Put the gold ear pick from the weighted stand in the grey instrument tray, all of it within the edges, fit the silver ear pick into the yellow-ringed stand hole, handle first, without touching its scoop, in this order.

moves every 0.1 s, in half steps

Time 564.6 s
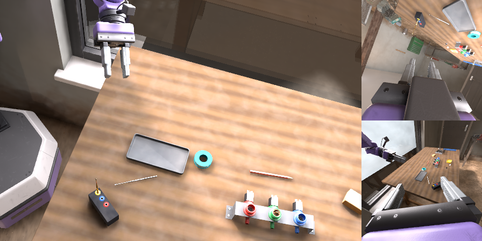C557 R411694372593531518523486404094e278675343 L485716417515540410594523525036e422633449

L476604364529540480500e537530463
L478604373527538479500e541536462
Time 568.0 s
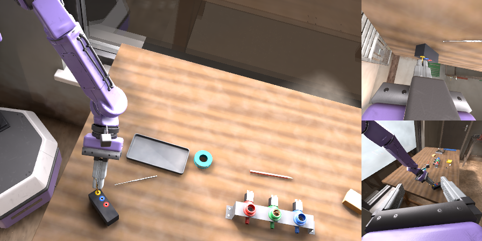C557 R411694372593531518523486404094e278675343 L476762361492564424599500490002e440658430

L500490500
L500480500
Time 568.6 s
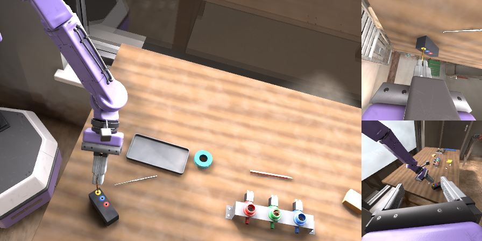C557 R411694372593531518523486404094e278675343 L477755362492565424599499489002e438654432

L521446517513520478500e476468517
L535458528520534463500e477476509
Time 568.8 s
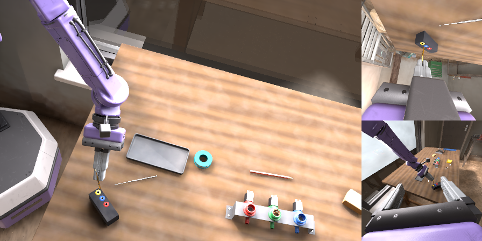C557 R411694372593531518523486404094e278675343 L478751363492566426599496486002e436651433

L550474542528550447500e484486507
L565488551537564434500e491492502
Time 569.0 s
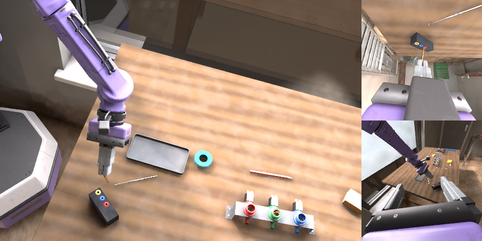C557 R411694372593531518523486404094e278675343 L482748366493573432594482470002e435649434

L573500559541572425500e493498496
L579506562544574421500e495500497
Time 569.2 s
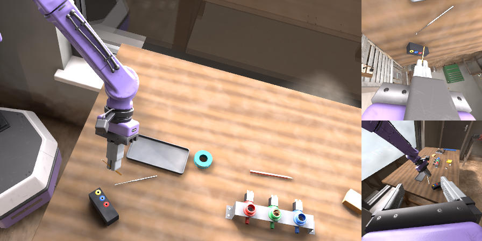C557 R411694372594531518523486404094e278675343 L486748369495579439585471456002e434649434

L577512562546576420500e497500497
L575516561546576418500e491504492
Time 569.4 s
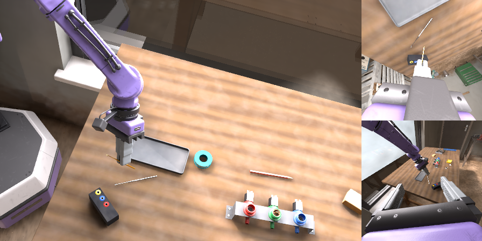C557 R411694372593531518523486404094e278675343 L494749375503587451561460432002e434649434

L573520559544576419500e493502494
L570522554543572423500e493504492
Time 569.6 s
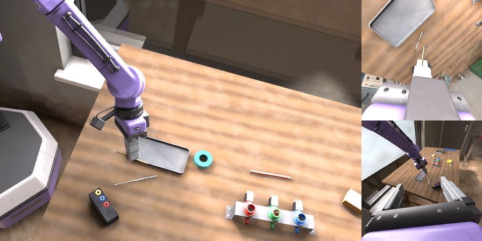C557 R411694372593531518523486404094e278675343 L499751380514590460537457417002e434649434

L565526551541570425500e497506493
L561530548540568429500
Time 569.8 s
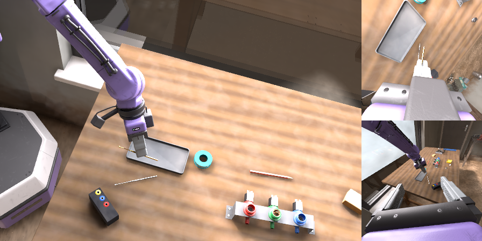C557 R411694372593531518523486404094e278675343 L505753383525590465512462409002e434649433

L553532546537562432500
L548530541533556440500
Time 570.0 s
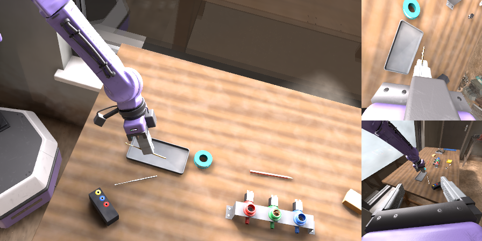C557 R411694372593531518523486404094e278675343 L509755387535588469490470405002e435650433

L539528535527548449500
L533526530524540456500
